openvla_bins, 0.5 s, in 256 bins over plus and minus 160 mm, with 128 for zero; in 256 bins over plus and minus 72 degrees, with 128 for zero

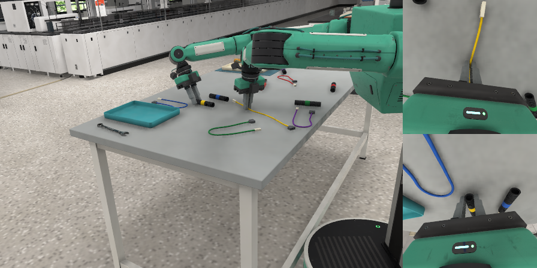R -21 -144 1498, 39 92 9, 63 -34 70, 20. L 184 -112 1396, -2 84 54, 90 -22 37, 4. Base. Camera 466, -6 -92 -39

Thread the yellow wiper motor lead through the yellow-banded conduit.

128 128 128 128 128 128 0 118 123 111 133 112 125 1 128 128 128
